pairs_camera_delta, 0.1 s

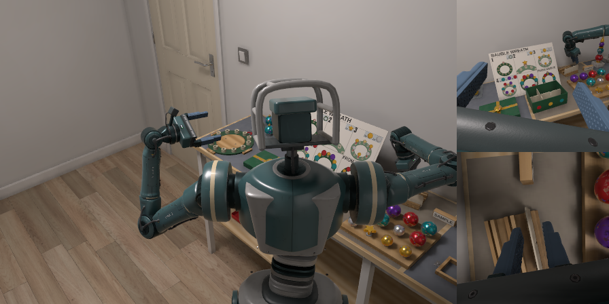R 723 127 1586, 36 90 25, -65 43 -62, 26. L -61 -90 1405, 91 -21 37, 40 71 -58, 110. Base. Camera 1915, -6 -85 -53

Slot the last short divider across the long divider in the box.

R: position x=+5 y=+19 z=+17 rotation rx=+0.1 ry=+0.0 rz=-0.1 | L: position x=+0 y=+0 z=+0 | base forward=+0 left=+0 turn_left=+0.0
